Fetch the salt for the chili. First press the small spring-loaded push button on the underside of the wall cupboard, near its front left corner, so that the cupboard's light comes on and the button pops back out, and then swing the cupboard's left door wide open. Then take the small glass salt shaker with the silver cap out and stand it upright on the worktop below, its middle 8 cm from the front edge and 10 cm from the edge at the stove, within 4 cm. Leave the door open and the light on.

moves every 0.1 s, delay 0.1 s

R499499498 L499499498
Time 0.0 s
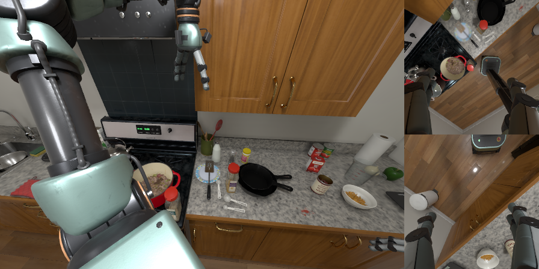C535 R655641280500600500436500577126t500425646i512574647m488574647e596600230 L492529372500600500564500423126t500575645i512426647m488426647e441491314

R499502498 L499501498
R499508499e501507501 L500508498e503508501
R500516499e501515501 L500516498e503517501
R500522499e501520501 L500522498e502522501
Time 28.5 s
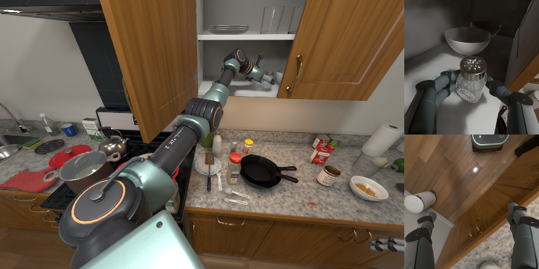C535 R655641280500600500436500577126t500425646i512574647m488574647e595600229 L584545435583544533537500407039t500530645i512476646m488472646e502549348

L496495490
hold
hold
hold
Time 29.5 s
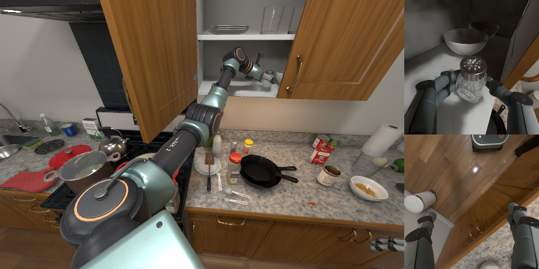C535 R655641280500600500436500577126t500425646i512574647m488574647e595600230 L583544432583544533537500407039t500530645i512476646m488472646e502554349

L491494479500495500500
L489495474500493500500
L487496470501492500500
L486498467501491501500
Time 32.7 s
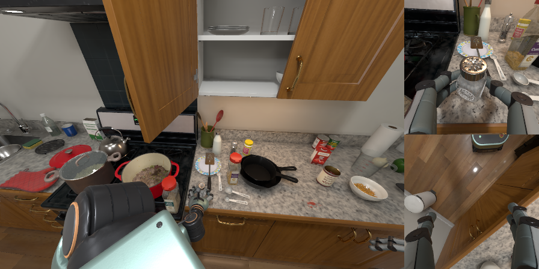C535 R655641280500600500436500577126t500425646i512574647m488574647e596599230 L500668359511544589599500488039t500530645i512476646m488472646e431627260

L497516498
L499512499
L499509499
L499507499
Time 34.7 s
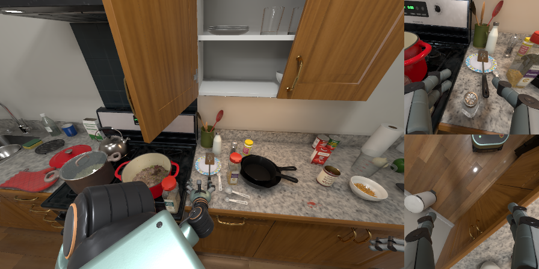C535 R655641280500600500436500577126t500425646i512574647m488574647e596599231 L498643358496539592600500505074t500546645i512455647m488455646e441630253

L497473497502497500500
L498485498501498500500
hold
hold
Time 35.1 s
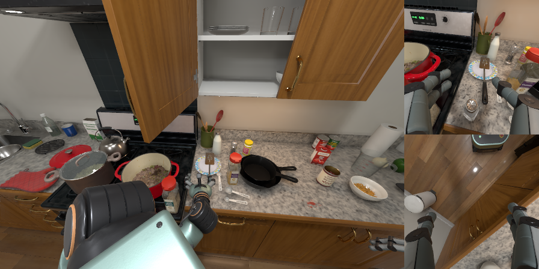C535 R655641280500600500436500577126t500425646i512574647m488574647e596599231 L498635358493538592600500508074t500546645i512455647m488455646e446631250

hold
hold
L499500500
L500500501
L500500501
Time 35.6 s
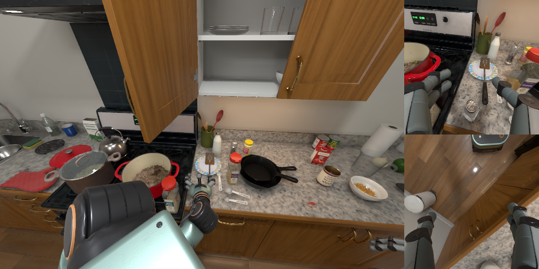C535 R655641280500600500436500577126t500425646i512574647m488574647e596599231 L498635358493538592600500508074t500546645i512455647m488455646e446631251

hold
hold
L499499500
hold
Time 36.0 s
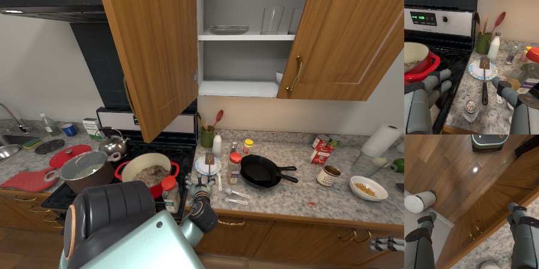C535 R655641280500600500436500577126t500425646i512574647m488574647e596599230 L498636358493538592600500508074t500546645i512455647m488455646e445631252

hold
hold
hold
hold
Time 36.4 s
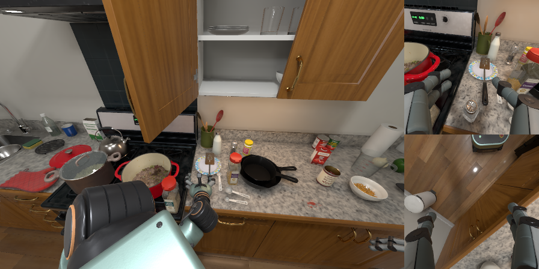C535 R655641280500600500436500577126t500425646i512574647m488574647e596599230 L498636359493538592600500508074t500546645i512455647m488455646e445631252

hold
hold
hold
hold
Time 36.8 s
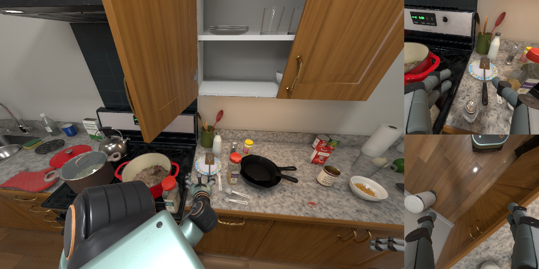C535 R655641280500600500436500577126t500425646i512574647m488574647e596599230 L498636359493538592600500508074t500546645i512455647m488455646e445631252

done
